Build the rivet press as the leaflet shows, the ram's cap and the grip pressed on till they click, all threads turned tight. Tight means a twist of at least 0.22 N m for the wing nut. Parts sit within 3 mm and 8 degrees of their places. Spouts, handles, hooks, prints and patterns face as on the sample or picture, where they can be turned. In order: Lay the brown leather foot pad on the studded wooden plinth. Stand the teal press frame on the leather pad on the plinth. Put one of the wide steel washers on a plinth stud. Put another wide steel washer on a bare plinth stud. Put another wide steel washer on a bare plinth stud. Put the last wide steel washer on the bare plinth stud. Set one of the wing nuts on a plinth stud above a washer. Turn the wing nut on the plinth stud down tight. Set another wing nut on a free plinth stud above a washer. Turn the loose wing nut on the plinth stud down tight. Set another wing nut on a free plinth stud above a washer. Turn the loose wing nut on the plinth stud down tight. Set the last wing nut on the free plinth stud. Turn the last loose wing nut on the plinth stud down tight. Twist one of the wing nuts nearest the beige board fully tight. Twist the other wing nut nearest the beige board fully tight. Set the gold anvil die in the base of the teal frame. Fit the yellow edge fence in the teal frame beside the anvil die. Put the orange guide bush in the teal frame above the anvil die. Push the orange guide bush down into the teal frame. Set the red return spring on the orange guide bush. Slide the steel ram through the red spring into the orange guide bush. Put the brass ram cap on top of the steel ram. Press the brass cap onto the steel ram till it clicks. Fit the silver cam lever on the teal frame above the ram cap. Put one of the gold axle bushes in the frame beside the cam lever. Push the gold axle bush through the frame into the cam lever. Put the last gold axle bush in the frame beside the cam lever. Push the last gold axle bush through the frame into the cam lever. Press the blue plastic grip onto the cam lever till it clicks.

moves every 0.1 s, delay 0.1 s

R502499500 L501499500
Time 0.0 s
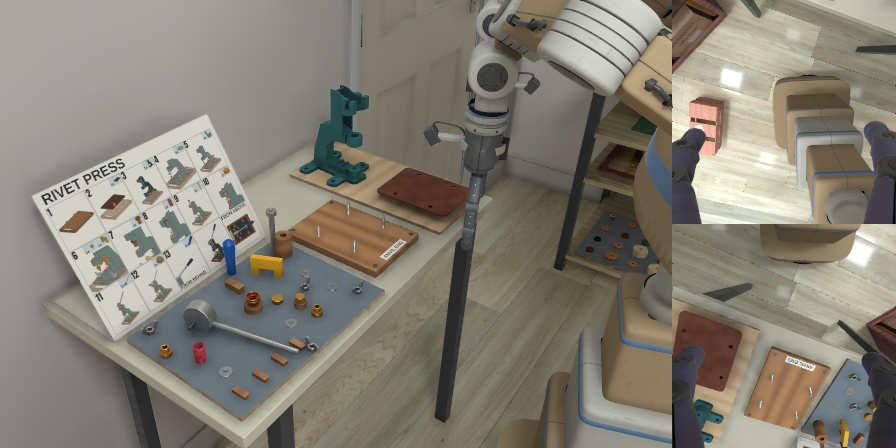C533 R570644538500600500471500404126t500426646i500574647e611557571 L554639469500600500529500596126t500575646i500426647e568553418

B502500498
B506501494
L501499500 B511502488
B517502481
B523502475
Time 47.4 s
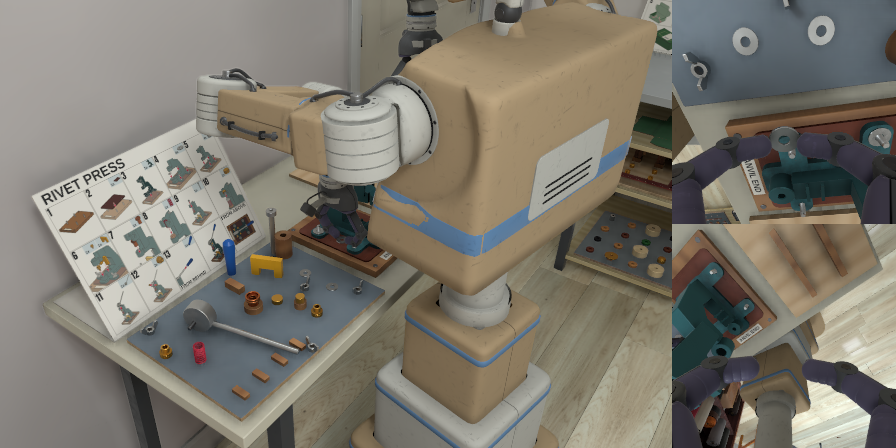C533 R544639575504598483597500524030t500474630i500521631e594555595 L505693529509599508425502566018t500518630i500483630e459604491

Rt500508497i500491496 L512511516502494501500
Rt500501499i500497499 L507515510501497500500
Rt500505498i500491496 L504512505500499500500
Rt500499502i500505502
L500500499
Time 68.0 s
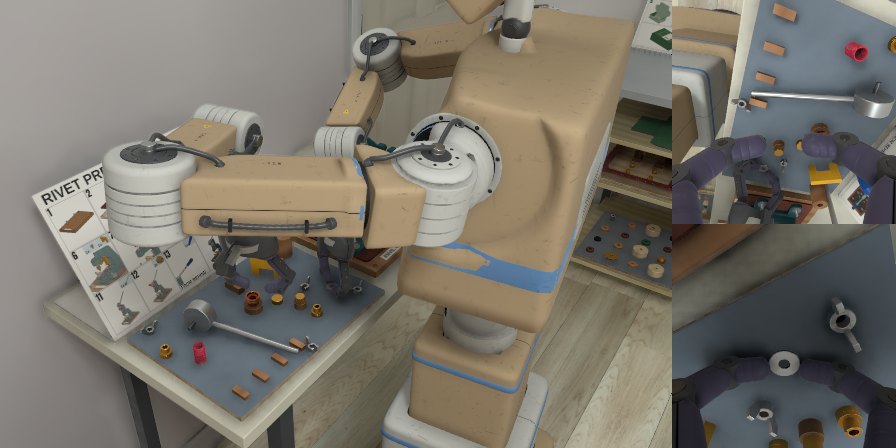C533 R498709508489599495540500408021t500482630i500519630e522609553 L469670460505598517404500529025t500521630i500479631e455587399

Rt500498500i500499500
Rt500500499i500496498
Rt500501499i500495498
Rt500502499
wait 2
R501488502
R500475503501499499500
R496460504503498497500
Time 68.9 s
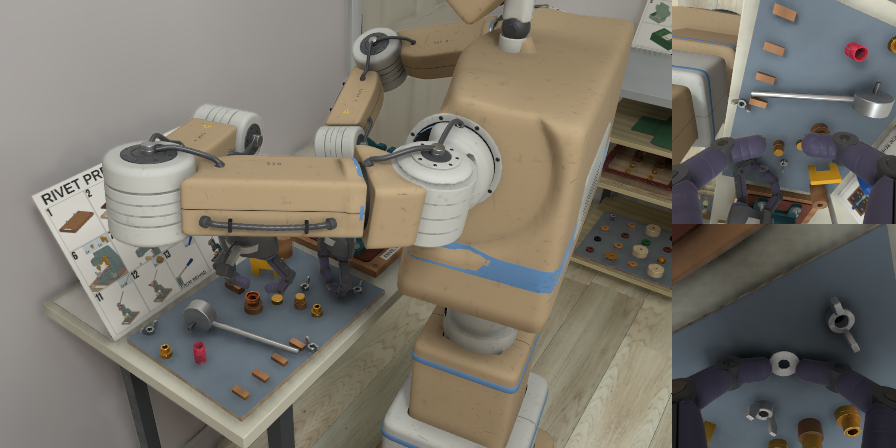C533 R498707508489599495540500408017t500483629i500516630e522608554 L469670460505598517404500529025t500521630i500479631e455587399

R492451506505497496500
R489444507506496495500
R489440509506494494500e497452489
R492439513504493494500e503444494
R496440518501492496500e510449507
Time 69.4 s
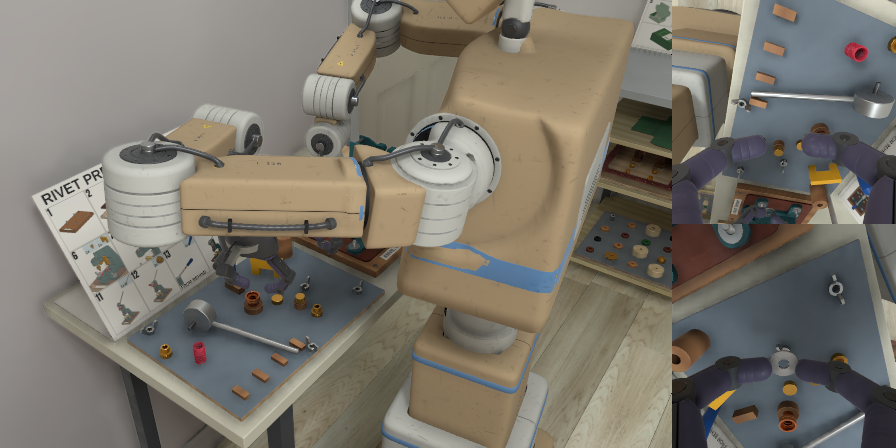C533 R493682512496600502546504411017t500483629i500516630e520588551 L469670459505598517404500529025t500521630i500479631e455587399

R505444526494489499500e521460534
R513449534488486501500
R521458542481484502500
R528466547475482502500
R531471549471482501500
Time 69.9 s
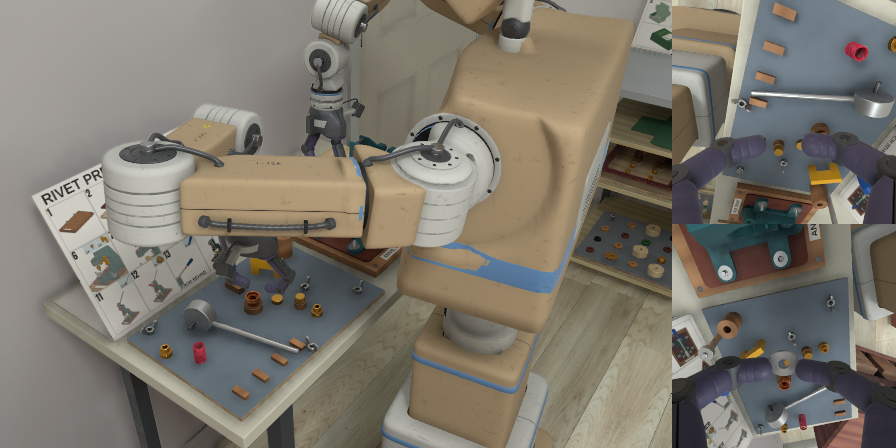C533 R496654526497599487564492424017t500483629i500516630e534569573 L469670460505598517404500529025t500521630i500479631e455586399

R532474549471482500500
R532477549471481498500
R531481546473482497500
R528491540479486497500e504495500
R525504533487490498500
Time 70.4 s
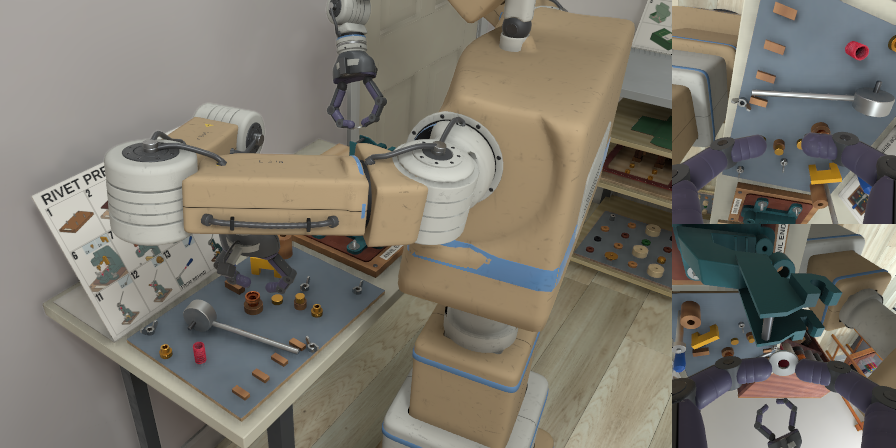C533 R513641551510580441584461462017t500483629i500516630e562573597 L469670460505598517404500529025t500521630i500479631e455587399

R522523522499495501500
R520540512510500503500
R517551503518505505500
R513556498523508507500
R510558495525509508500
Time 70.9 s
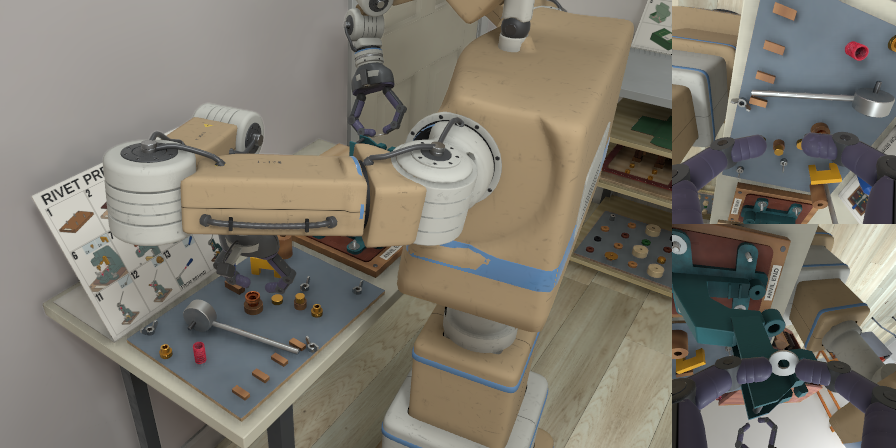C533 R524656562512582443587464466017t500483629i500516630e569577601 L469670460505598517404500529025t500521630i500479631e455587399

R508557494525509507500
R507555494523509506500
R506552493521508505500
R503540493515506504500
R501531493510504503500
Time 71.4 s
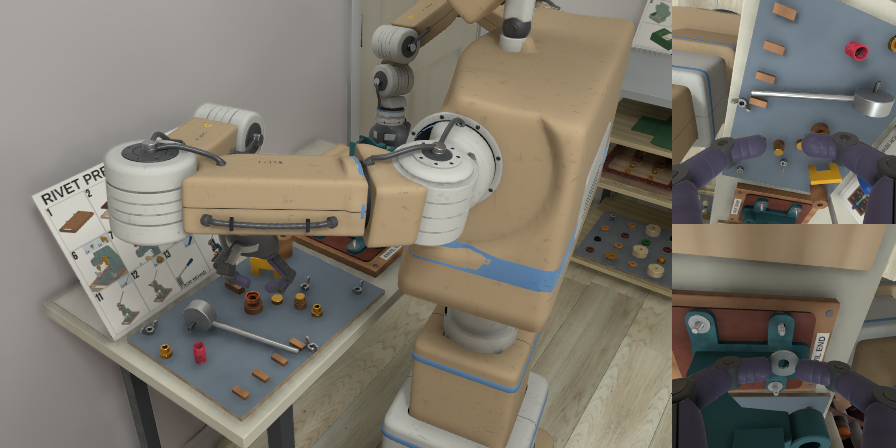C533 R527686560496598481582493444017t500483630i500516630e567590602 L469670460505599517404500529025t500521630i500479631e455587399

R498524493
R497519493
R498510496501500500500t500503499i500495498
hold
R501499499
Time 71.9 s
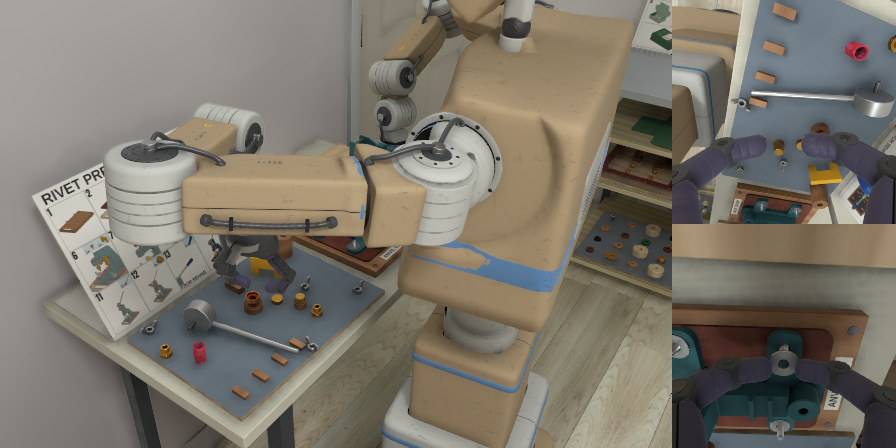C533 R526699557493599490580499440017t500483630i500516630e560598599 L469670460505599517404500529025t500521630i500479631e455587399

hold
hold
hold
R500499499
hold
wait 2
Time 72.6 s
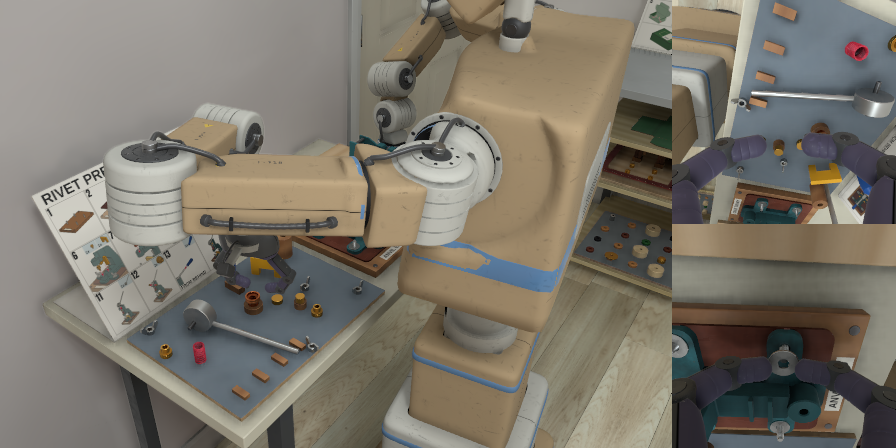C533 R526699557493599490580500440016t500483630i500516630e559598598 L469670460505598517404500529025t500521630i500479631e455587399

R501501499
R501503499500500501500
R501505500
R501506500e498502499
R501507499
R501506499
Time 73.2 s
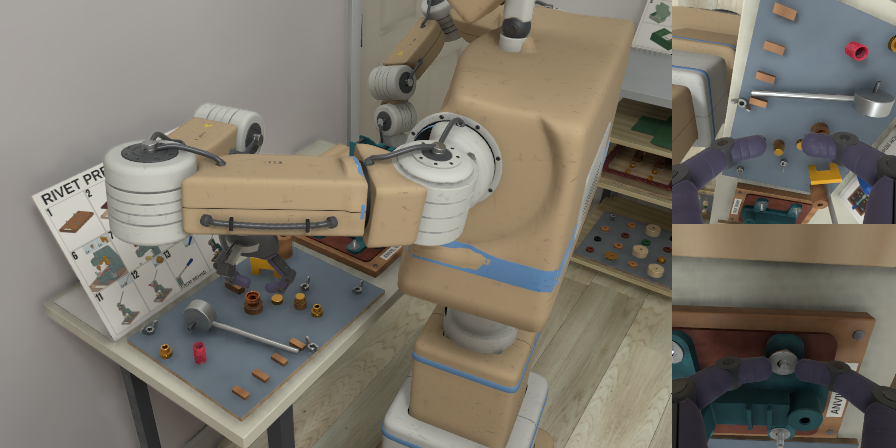C533 R526702557492599490580500440017t500483630i500516630e559600598 L469670460505598517404500529025t500521630i500479631e455587399

R501503499
hold
hold
Ri500496498
Rt500501500i500499500
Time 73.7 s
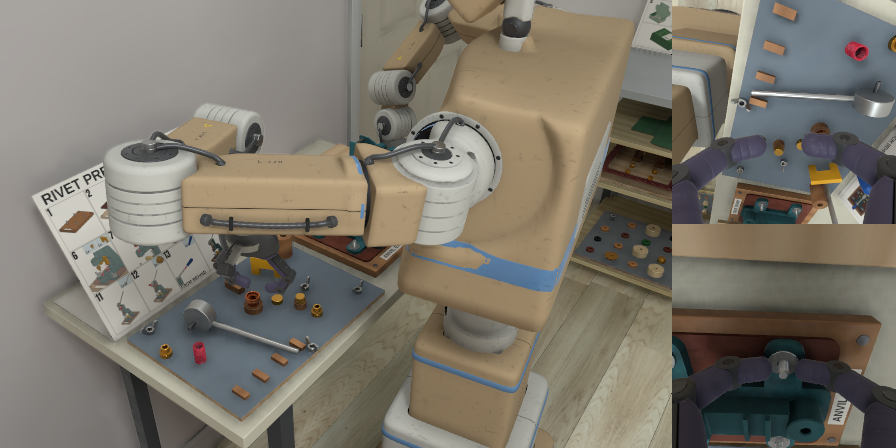C533 R526704557492599490580500440017t500483630i500516630e559601598 L469670460505598517404500529025t500521630i500479631e455587399

Rt500499500i500501500
Rt500496500i500503500
Ri500504500
hold
hold
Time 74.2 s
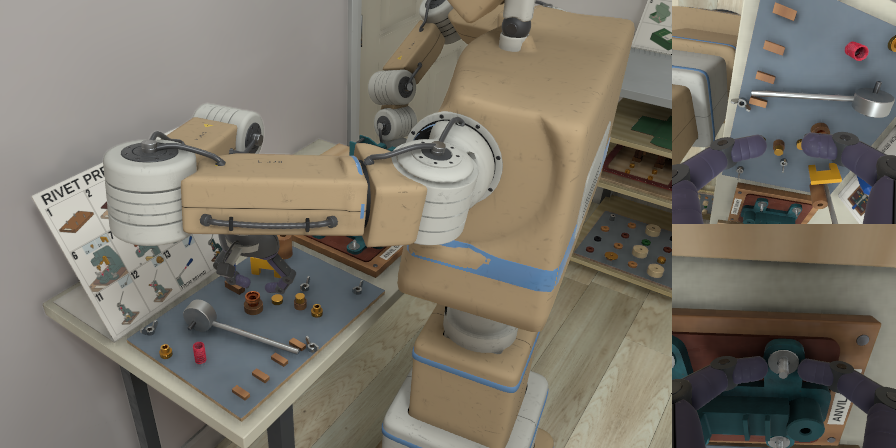C533 R526704557492599490580500440023t500479630i500519630e559601598 L469670460505598517404500529025t500521630i500479631e455586399

Ri500501500
Ri500501500
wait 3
R501492500
R501484501
R504479503
R507478506
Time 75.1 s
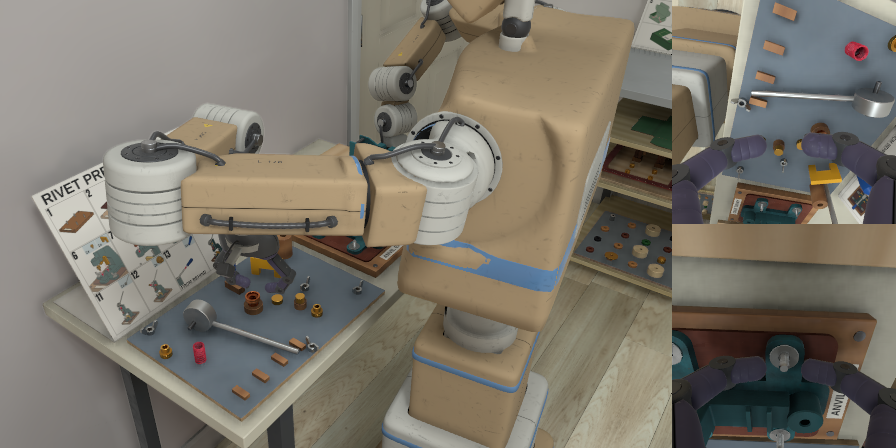C533 R526701557492599490580500441025t500479630i500520631e559599598 L469670460505598517404500529025t500521630i500479631e455586399

R507481509
R507486508
R505491505
hold
hold
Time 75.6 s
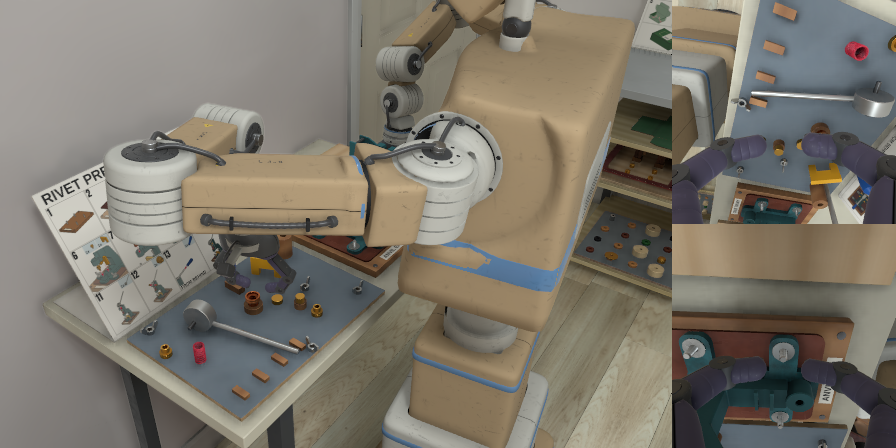C533 R529693561492599490580500440025t500479630i500520631e565593601 L469670460505598517404500529025t500521630i500479631e455587399

hold
Rt500498502i500502502
Rt500488511i500513511
Rt500470517i500533517
Rt500459514i500541514
Rt500461505i500536506
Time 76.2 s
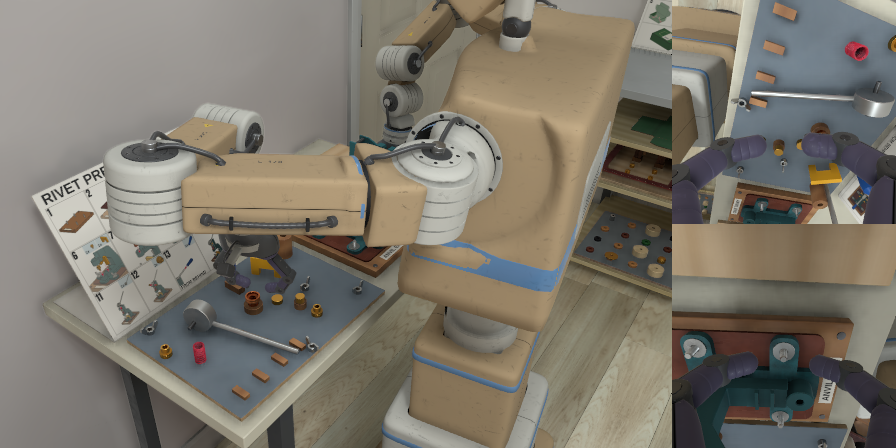C533 R529692561492599490580500440051t500466641i500534642e565593601 L469670460505599517404500529025t500521630i500479631e455587399

Rt500475499i500525499
hold
hold
hold
R497487501499496500500t500512500i500488500
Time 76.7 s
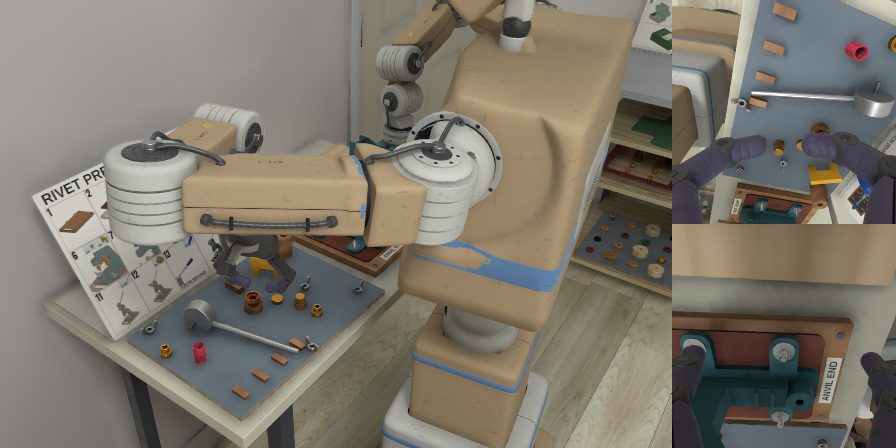C533 R529692561492599490580500440126t500426646i500573647e565593601 L469670460505599517404500529025t500521630i500479631e455586399

R492474502499491499500t500513500
R487460504498487498500t500511500i500489500e496471497
R485451505497484497500t500507499i500490499
R483445503497481496500t500505500i500489500
R483443498497479496500t500505500i500489500
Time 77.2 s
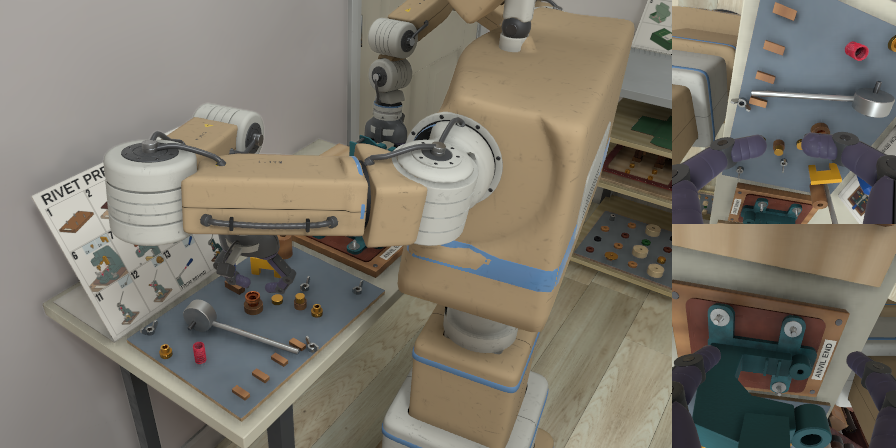C533 R524678563497599486589497455103t500440646i500559647e565583600 L469670460505599517404500529025t500521630i500479631e455587399

R484444488497478496500t500506500i500488500
R486448478498477496500t500507500i500488500
R489453466498476496500t500508500i500488500e471467471
R493461456498476496500t500508500i500488500e470466465
R495470450499476496500t500508500i500490500e470469460
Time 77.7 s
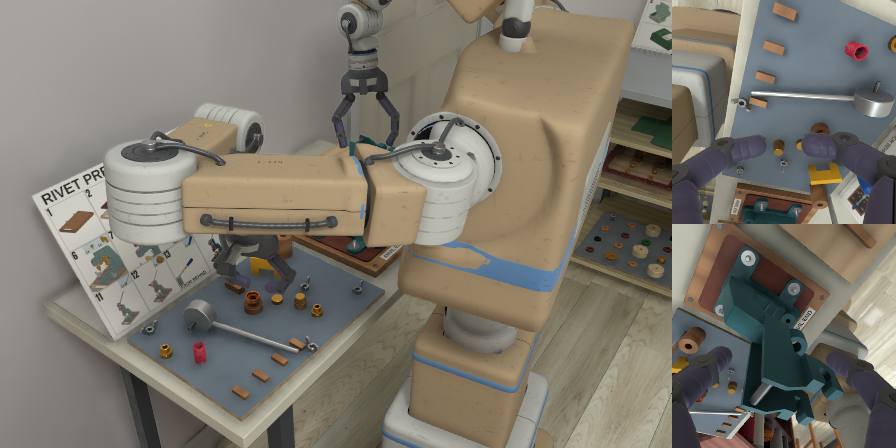C533 R516650555510598483599489496075t500450646i500541647e556565591 L469670460505599517404500529025t500521630i500479631e455587399

R496480446499476497500t500508500i500495500e468479459
R497499448498476499500t500508500i500496500e467495463
R497517453497476500500t500511500i500498500
R496534462496478502500t500502500i500493499
R497546469496481503500t500504500i500499500
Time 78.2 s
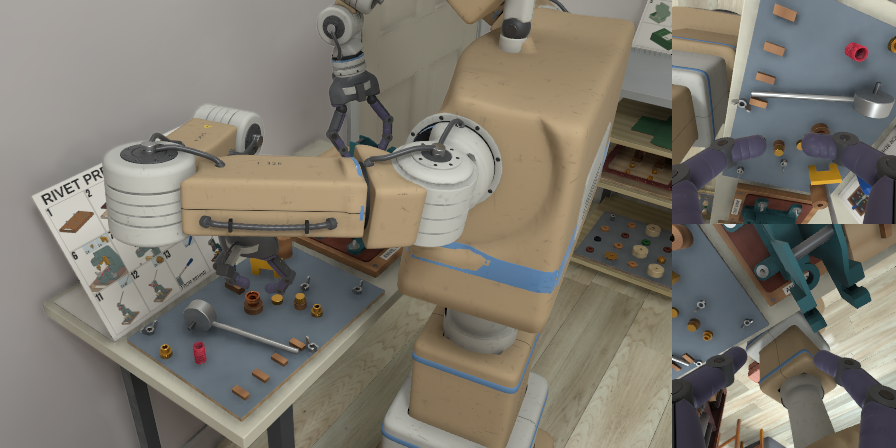C533 R514645528521597488591485539053t500463646i500532647e540557571 L469670460505598517404500529025t500521630i500479631e455587399

R498551475496483503500t500503499i500497499
R498553477496484504500i500502500
R497553478495484504500t500502500
R497552478495484504500
R498551479495485503500
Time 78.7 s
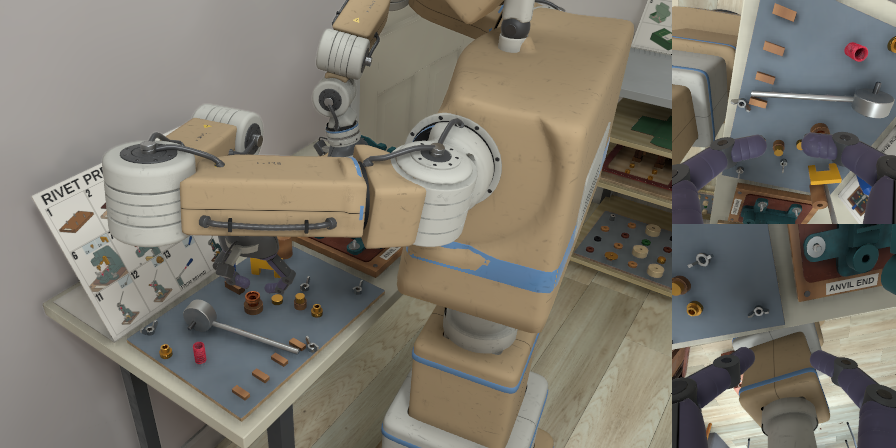C533 R512672513521597488573493568046t500468646i500530646e525575560 L469670460505598517404500529025t500521630i500479631e455587399

R498549481496486503500
R499539487497490502500
R500526494498495502500
R501513499
R501504501500500501500
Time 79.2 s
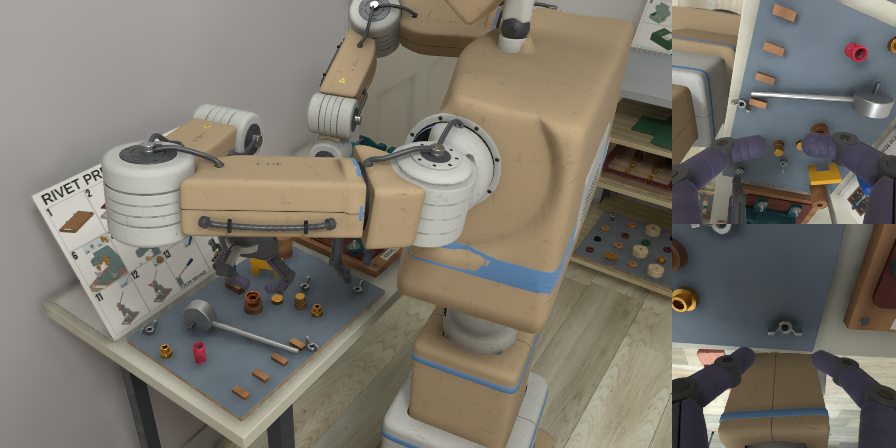C533 R510694504521597486557499582046t500468646i500531646e520592550 L469670459505598517404500529025t500521630i500479631e455587399

hold
hold
hold
hold
R502499501
hold
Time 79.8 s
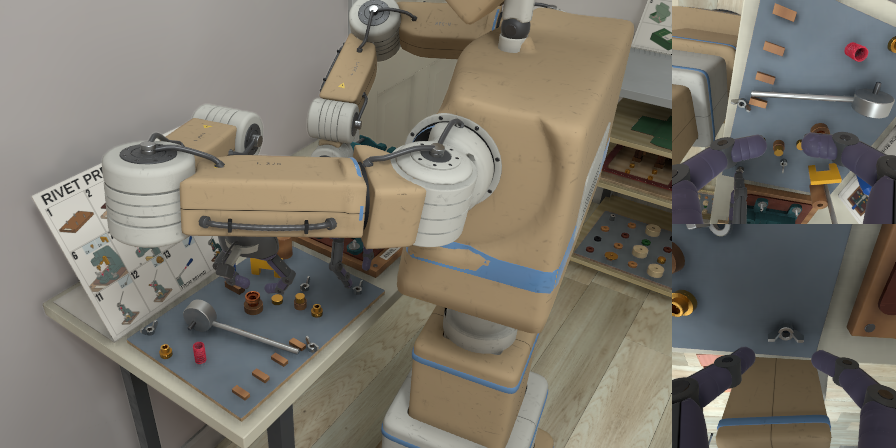C533 R510696504520597486557500582046t500468646i500531646e520592550 L469670460505598517404500529025t500521630i500479631e455587399

R502499501
hold
hold
R502507501
R502516501e500518499
R502517500e501519499
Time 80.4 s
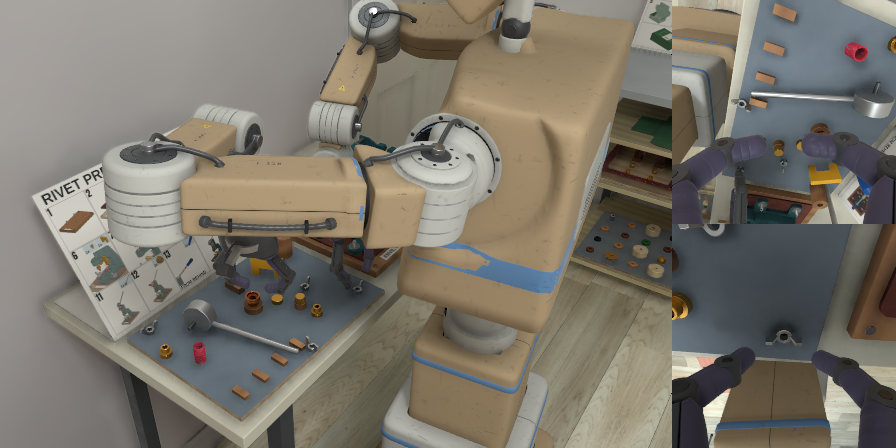C533 R511698505520597486557500582046t500468646i500531646e520593550 L469670460505598517404500529025t500521630i500479631e455587399

R501513500e501516499
hold
R502501500
hold
hold
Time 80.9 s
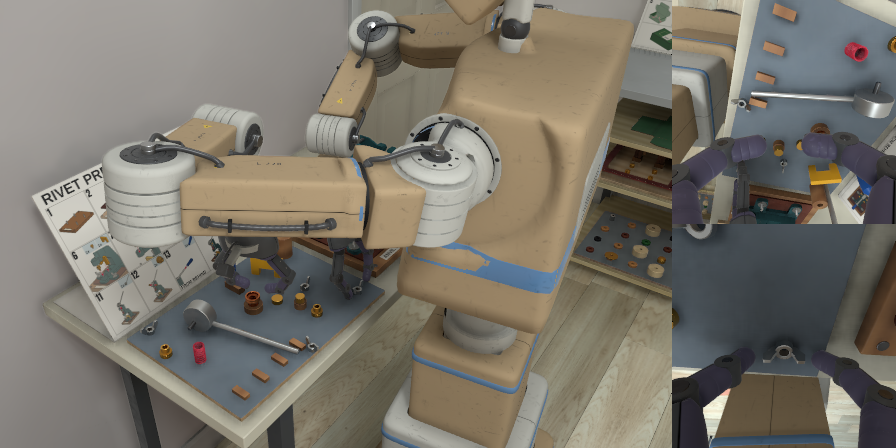C533 R511703505520597486557500582046t500468646i500531646e520600550 L469670460505598517404500529025t500521630i500479631e455587399

Rt500505500i500496500
hold
Rt500505500i500496500
Rt500505500i500496500
Rt500505500i500496500
Rt500505500i500496500
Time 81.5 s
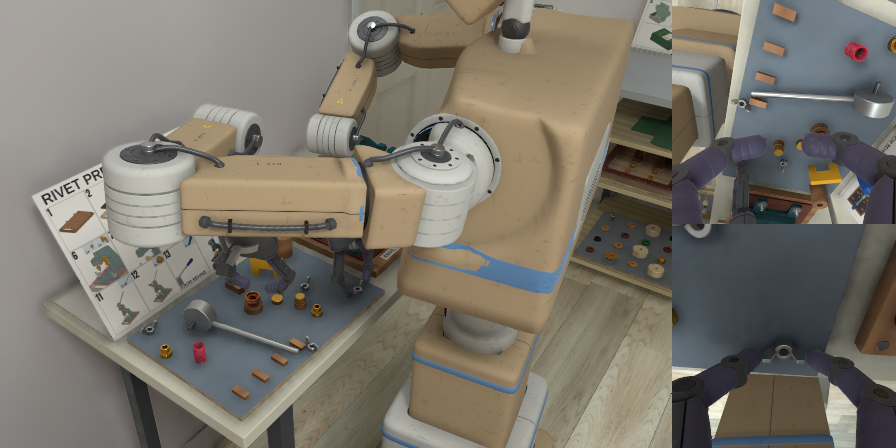C533 R511703505520597486557500582036t500474646i500526646e520600550 L469670460505598517404500529025t500521630i500479631e455587399

Rt500501500i500499500
Rt500506497i500490497
Rt500512495i500481493
Rt500516494i500476491
hold
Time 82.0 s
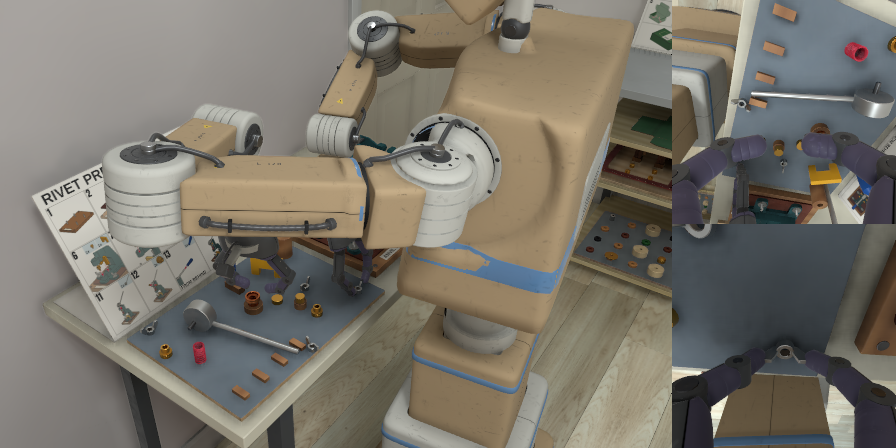C533 R511703505520597486557500582030t500477645i500524646e520600550 L469670460505598517404500529025t500521630i500479631e455587399

hold
R500488502500501500500t500516495
R496477504500504500500
R487471512501512499500
R478469520502519497500
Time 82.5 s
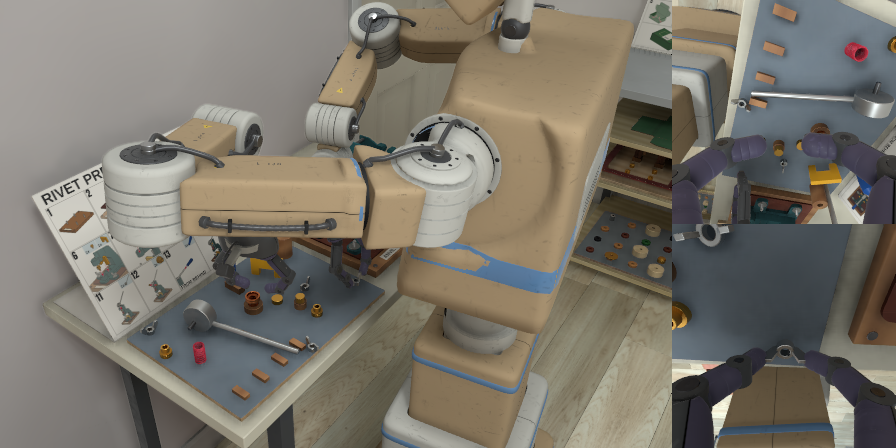C533 R509697506520597486561500580029t500478646i500523646e520597552 L469670460505598517404500529025t500521630i500479631e455587399

R472467529502525496500
R471467536502528496500
R476469545500527496500
R482474551498524496500
R487478556497523497500
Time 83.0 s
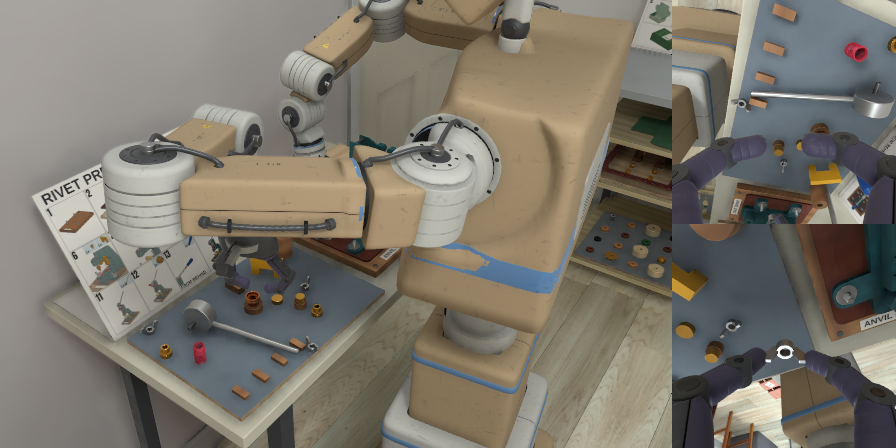C533 R495681524518596479589493544029t500478646i500523646e524587562 L469670460505598517404500529025t500521630i500479631e455587399

R490481557497521498500
R491481558497521498500
R492482557497521498500
R498487555497523500500
R507495552499526501500
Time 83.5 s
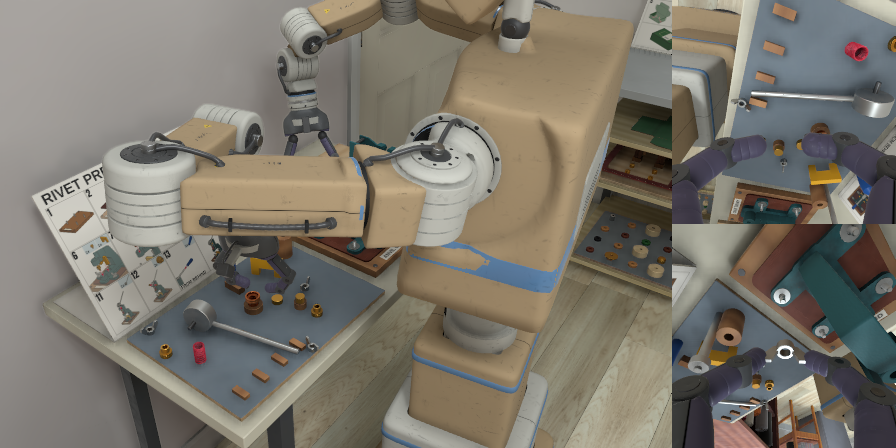C533 R488671554511594467599491506029t500478646i500523646e532584576 L469670460505598517404500529025t500521630i500479631e455587399

R522509543502528502500
R534521532506530502500
R542527521508530503500
R541529513508528503500
R529528505506520501500
